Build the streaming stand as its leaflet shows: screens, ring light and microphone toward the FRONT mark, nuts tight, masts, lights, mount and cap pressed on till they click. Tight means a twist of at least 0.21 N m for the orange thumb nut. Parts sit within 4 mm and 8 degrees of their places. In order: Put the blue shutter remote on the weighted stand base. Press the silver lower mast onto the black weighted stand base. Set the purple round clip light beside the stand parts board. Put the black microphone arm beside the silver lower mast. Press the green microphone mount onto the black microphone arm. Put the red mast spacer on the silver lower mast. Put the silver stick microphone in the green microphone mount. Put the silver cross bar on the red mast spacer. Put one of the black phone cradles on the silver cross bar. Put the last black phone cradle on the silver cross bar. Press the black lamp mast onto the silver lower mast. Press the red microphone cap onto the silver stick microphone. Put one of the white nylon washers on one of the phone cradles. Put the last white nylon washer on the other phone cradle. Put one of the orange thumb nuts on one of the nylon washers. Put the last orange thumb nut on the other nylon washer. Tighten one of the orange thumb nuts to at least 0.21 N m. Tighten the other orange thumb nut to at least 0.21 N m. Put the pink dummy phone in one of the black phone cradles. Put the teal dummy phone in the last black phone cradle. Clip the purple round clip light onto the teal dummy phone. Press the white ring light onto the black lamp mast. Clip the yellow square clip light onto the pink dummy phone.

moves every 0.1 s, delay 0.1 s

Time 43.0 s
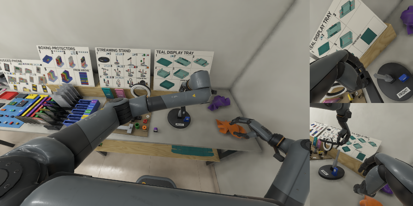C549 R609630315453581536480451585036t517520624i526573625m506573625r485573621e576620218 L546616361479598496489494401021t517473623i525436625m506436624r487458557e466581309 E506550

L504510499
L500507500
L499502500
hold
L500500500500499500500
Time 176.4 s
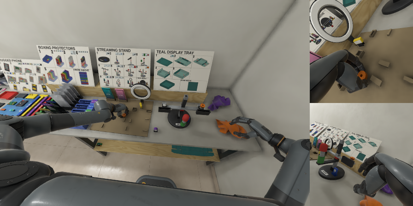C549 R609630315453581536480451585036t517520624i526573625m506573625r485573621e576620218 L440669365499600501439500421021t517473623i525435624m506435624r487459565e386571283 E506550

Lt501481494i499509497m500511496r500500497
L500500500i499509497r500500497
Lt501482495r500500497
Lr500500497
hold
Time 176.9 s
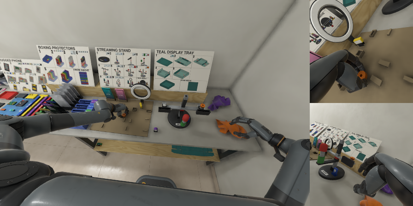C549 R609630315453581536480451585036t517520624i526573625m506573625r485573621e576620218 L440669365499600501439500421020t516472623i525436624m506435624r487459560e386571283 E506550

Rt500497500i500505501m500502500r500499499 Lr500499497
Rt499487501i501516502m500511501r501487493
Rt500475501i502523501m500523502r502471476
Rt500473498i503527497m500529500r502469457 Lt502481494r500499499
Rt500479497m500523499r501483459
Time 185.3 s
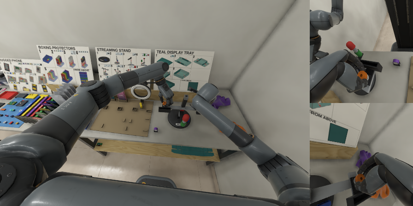C549 R578631356500600500576500565021t516528623i525564624m506566624r486543557e603599261 L517630362500600501431499572020t517472623i525436624m506435624r486458556e445567317 E506550

R501500500499497500500t500499500i500501500m500500501 L501498501500497500500t500501500i500499500m500501500
R501499500499493500500m500501500 L501498501500493500500m500499500
R500499500500487500500t500499500i500502500m500502500 L500499500500488500500t500501500i500498500m500498500
R500499499500475500500t500499500i500502500m500503500 L500500500500475500500t500501500i500498500m500498500e470500497
R500500498500460500500t499498500i500503500m500503500 L500500499500459500500t500502500i500497500m500497500
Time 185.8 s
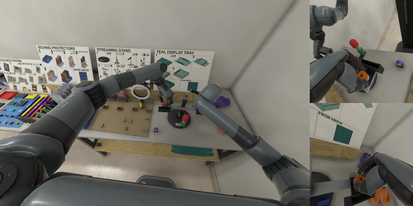C549 R578631356500600499564500577025t517525624i525566624m506567624r486543557e605598259 L517630363499600502420499560025t516475623i525434624m506433625r486458556e441567317 E506550

R500499498500453500500e530474476 L500500499500453500500m500498500
R501499498500455501500t498500499 L500500499501455500500t500501500
R501500498500458501500 L501500499501458499500i500499500m500499500r500501502
R501500499500460501500i500501500r500498504 L501501499500460499500r500501505e478501491
R500499500500461501500t501500500i500502500r500498506 L500500499500461499500i500499500m500499500r500501505
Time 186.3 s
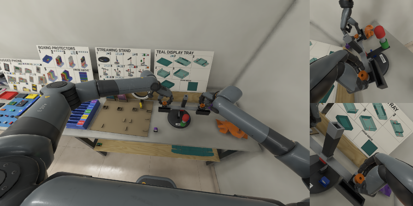C549 R578632355501600498488502599029t516524623i525568624m506570624r486543557e617585250 L517630363498600501402499481029t516476623i526431624m506430625r487458558e421565313 E506550

R501500500500460501500m500501500r500498507 L501500499501460499500i500499500r500501506
R501500499500458501500r500499505 L501500499501457499500t500501500r500501505
R501500499500456501500r500500504 L501500500501454500500r500501504
R501500500499452501500 L501500501500451500500
R499499501499448501500 L501500502501448500500r500500501
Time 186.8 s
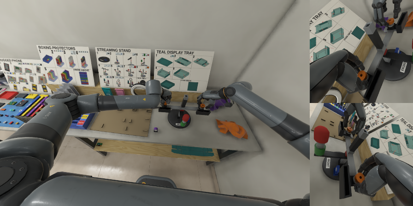C549 R579632355501600499420502560031t517523623i526570624m506571624r487540566e621575256 L518630363499600500447500415031t516477623i526430624m506430625r487460566e418574309 E506550

R498499500500447501500 L501501502501447501500r500500501e539520503
R498500500500449501500 L501500502501449501500
R499500500499458500500 L500499501501458501500
R499499499499469500500 L500500499500469501500
R498499499499483500500 L500499499500483501500e518501502
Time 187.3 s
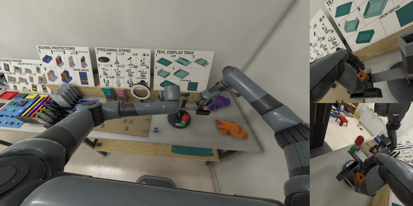C549 R579631355500600500403500476031t517524623i526570624m506571624r487541566e608575276 L518630363501600501532500405031t516477623i526430624m506430625r487460567e437585309 E506550

hold
L499499500
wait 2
R500500500
L500500501
hold
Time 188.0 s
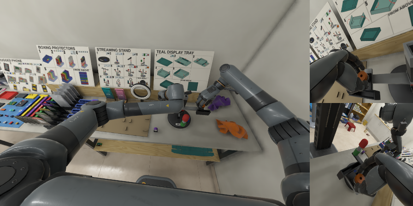C549 R579631355500600499406500467031t517524623i526570624m506571624r487541566e606575281 L518630363500600501541501409031t516477623i526430624m506430625r487460567e441585309 E506550

hold
L500500500
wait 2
R500500500500504500500t500504500i500496500m500495500 L499500499500504500500t501495500i500504500m500505500
R500500499500511500500t500509500i499490500m500490500 L499500499500510500500t501490500i499509500
R500500499500528500500t500503500i500499500m500499500 L499501499500525500500m500505500
R500499499501545500500t501509498i500498499m500498498r500500498 L499500499500540500500t500502500i500501500m500500499
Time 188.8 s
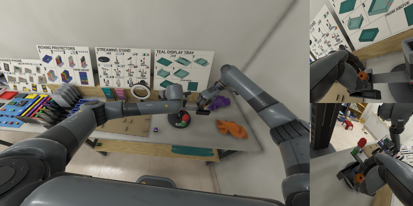C549 R579631355500600499403500475024t517526623i525567625m506567625r487541566e607575278 L518630363500600501534501406024t517474623i525434624m506433625r487460567e439585309 E506550

R500500499501553500500t502516496i500495498m500495497r500500497 L499500498500546500500t500495498i500501499m500504498r500500499e459484498
R500500500500554500500t502516496i499493498m500492497 L499501499500547500500t500487496i500504498m500507497r500500497
R500500501501552500500t502515496i499492498m500490497r500500497 L499500500500545500500t501481495i499507498m500509497
R499500501501548500500i499491498r500500497e511503468 L499500500500543499500t500483495r500500497
R498500500501547501500e498525473 L499500501499543499500i499508498m500509497r500500497
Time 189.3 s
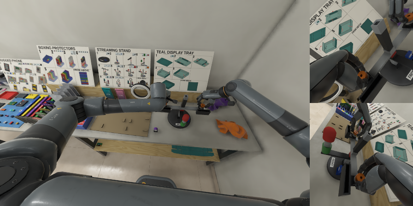C549 R579632355501600498423502564021t517530623i525567624m506567624r487541563e620576257 L518630363498600501454500411020t518472623i525435624m506434624r487460564e421578309 E506550

R499500501501548501500r500500497e489535480 L499500501499543499500r500500497
R500501501501549500500t502515495 L499499502500542499500r500500497
R500501501501547499500 L499499502500540500500r500500497
R500501502500546499500t502516495r500501498 L499499502500540500500
R501501502500547500500 L500500502499541500500r500499498
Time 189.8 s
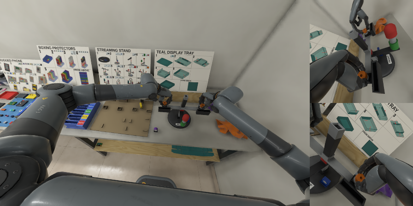C549 R578632355499600499503501600021t517529623i525566624m506566624r487541559e615591249 L517630363499600502404499471020t518471623i525436624m506434624r487460560e418564312 E506550

R501501502500548499500 L500499502499543500500
R501501502500541499500i499493498m500492497r500501499e476514525 L500499501499545500500
R501500502500531499500e484505522 L501500501499546500500r500499499
R501500501499518499500 L501499501499539500500
L502499501500528500500
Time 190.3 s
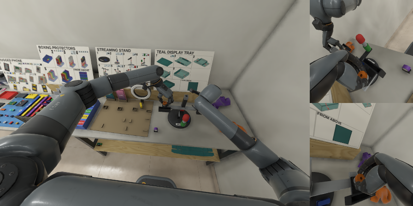C549 R578631356499600500573500569021t517528623i525565624m506566624r486542557e602600259 L517630363500600502414499551020t518471623i525436624m506434624r487459558e436566317 E506550

L502499500500516500500t499485496r500499499
hold
hold
R501500500500498500500t502513497i500495499m500494498 L501500500500498501500t499487496i500506498m500507498
R501500500500495500500t501505499i500498499m500497499 L501500500500495501500t500495499i500502499m500503499
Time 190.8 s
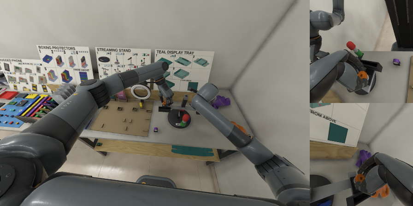C549 R578631356500600500576500565021t517529623i525565624m506566624r486543557e601601261 L517630363500600502431499572020t517472623i525436624m506434624r486457556e446566318 E506550

R501500500499491500500t500499500i500501500m500501500 L501499500500491500500t501500500i500499500m500499500
R501500500499484500500i500501500 L501500500500484500500t501501500i500499500
R500500500500469500500t499499500i500502500m500502500 L501500500500469500500t500501500i500498500m500498500e464498496
R500500499500455500500t499499500i500503500m500503500 L500500500500455500500t500502500i500498500m500498500
R501499498500453500500i500502500e529474478 L500500499500454500500t500502500i500497500m500498500
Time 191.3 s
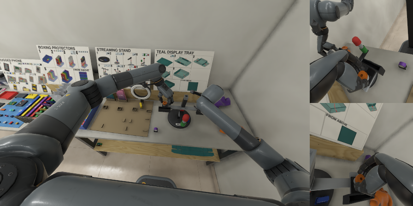C549 R578631356500600499554501584025t518525623i525567624m506567624r486543557e607598255 L517630363499600502413498548024t517474623i525434624m506432625r486457556e435566317 E506550

R502499499501457501500t499500499 L501500499500457499500
R501500500501459501500 L501501500500459499500
R501501500500460500500t500499500i500501500r500499504 L500501499500461499500i500499500r500501501e481503492
R501500500500460500500r500498506 L501500499501462499500
R501500499499458501500m500501500r500498506 L501500499501459500500r500501503
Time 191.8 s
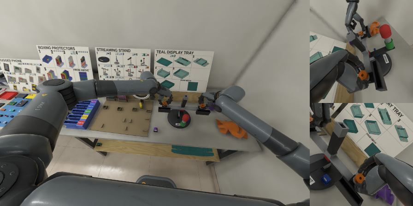C549 R578632355501600499475501597029t517524623i526569624m506570624r487542558e618584249 L517630363498600501405499469029t517476623i526431624m506430625r486458557e418563313 E506550

R501500499499455501500r500499505 L501500499501455500500t500501500i500499500r500501505
R501500500500452501500i500501500 L501501501501451500500r500502506
R500499501500449501500 L501501502501449500500r500501506
R499499501499447501500r500500501 L501500502501448500500m500499500r500500504e532522502
R499500500499446501500 L500500502500447501500
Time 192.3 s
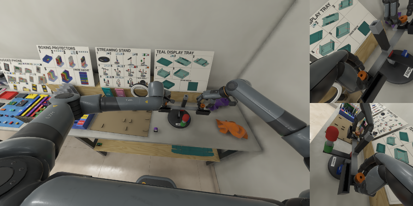C549 R579632355501600499410501543031t517524623i526571624m506571624r487540565e617577261 L518630363500600500463500407030t517476623i526430624m506430625r487460563e422576310 E506550

R499499500499452501500 L500500501500453501500r500500501
R499499500499463500500r500500501 L500500500501464502500r500500501
R498499499499477500500t500499500 L499499499501477502500
R498499499500490500500 L499499499500490501500e511500502
R499499499
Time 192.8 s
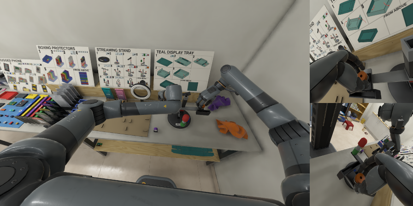C549 R579631355500600499405499469031t517524623i526571624m506571624r487540566e605576280 L518630363501600501537501407030t517476623i526430624m506429625r487460566e439584310 E506550

hold
L500500499500500501500
hold
L500500500
R500500500500502500500t500505500i500496500m500495500 L500500500500502500500t500495500i500504500m500506500
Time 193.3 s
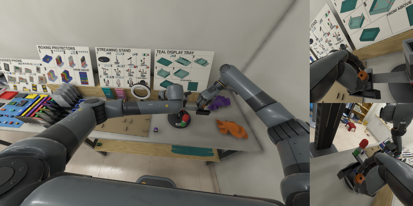C549 R579631355500600499406500466032t516523623i526571624m506571624r487540566e605576280 L518630363500600501539501408030t517476623i526430624m506429625r487460566e440584310 E506550

R500500500500506500500t500510500i499490500m500490500 L500500500500506500500t500491500i499510500m500510500
R500500500500519500500t500503500i500500501m500499500 L499501500500519500500t500497499i500501500m500502499
R500500499500538500500t501508498i500498499m500498498r500500498 L499501499500538500500t500491498i500502499m500503498r500500498
R500501499500550500500t502515496i500496498m500495497r500500497 L499501499500550500500t501484495i500503498m500505497r500500497e457483498
R500500499500554500500t502516495i499492497m500492497 L499500499499554500500i500506498m500507497
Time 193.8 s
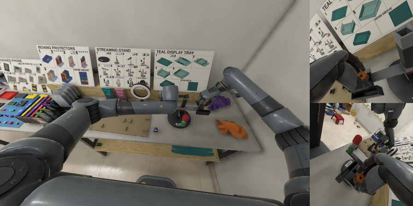C549 R579631355500600499400500497024t516527623i525568625m506567624r487540566e611577273 L518630363499600501508501400023t518473623i525434624m506433624r487460566e432582310 E506550

R499500500501554500500t502515496i499491498m500492498r500500497 L499499499499553499500t500485495i499507498m500509497r500500497
R498500500501551500500i499490498m500492498r500500497e513504463 L499499500500551499500t500486496r500500497e476473501
R498500500501547501500e500522470 L499499500500548499500e487465506
R499500500501542501500t503516496i499491498r500500497e493528478 L499499501499542499500r500500497
R499500501501538501500 L499499502499538499500
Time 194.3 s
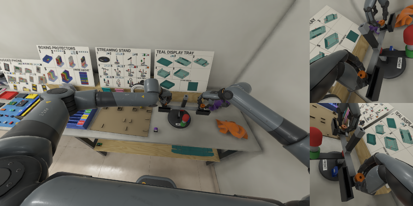C549 R579632355501600498442502581021t516529623i525567624m506565624r487540561e619582252 L518631363498600501422499438020t518471623i525435624m506433624r487459561e417568311 E506550

R498500501501537500500 L499499502500536499500
R498500501500537499500t502516495r500501498 L500498501500537500500t499485496r500499498
R498500501500537499500 L500498501500538500500e522509507
R499501502501541500500 L501498502499541500500e529523504
R499501502501548500500r500501499 L501499501499547500500r500499499
